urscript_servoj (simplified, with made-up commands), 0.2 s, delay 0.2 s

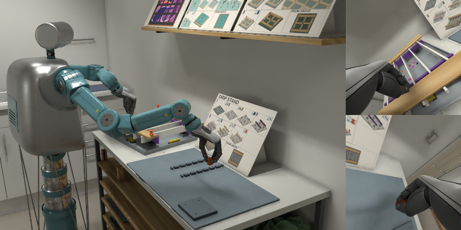R joints 15 61 34 62 36 -72 7, 357 -786 144, 0 -1 -100, 62 -78 1, 2, tips 16 36 124, 21 51 125, 4 55 125. L joints 87 -5 -91 101 47 -104 107, 402 -96 162, 0 0 -100, -99 -10 0, 0, tips 14 -43 123, 21 -50 125, 5 -49 125. Torso joints 356. Base. Camera -474 -1719 687, 56 78 -28, 81 -59 -2
right: servoj([0.2609, 1.0626, 0.5998, 1.0739, 0.6239, -1.2526, 0.1266])
right: rq_move(249)
right: set_thumb([0.016, 0.036, 0.124])
right: set_index([0.021, 0.051, 0.125])
right: set_middle([0.004, 0.055, 0.125])
left: servoj([1.5173, -0.0943, -1.5823, 1.7587, 0.8168, -1.8227, 1.8662])
left: rq_move(255)
left: set_thumb([0.014, -0.043, 0.123])
left: set_index([0.021, -0.050, 0.125])
left: set_middle([0.005, -0.049, 0.125])
set_torso([0.356])
set_base([0.000, 0.000, 0.0000])

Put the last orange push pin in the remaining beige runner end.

right: servoj([0.8098, 1.0743, 0.0974, 1.0814, 0.5513, -1.4257, 0.2585])
right: rq_move(255)
right: set_thumb([0.017, 0.047, 0.120])
right: set_index([0.020, 0.044, 0.122])
right: set_middle([0.004, 0.048, 0.122])
left: servoj([1.5172, -0.0934, -1.5818, 1.7599, 0.8169, -1.8221, 1.8664])
left: set_thumb([0.016, -0.053, 0.120])
left: set_index([0.020, -0.041, 0.122])
left: set_middle([0.005, -0.046, 0.123])
set_base([0.000, 0.000, 0.0004])
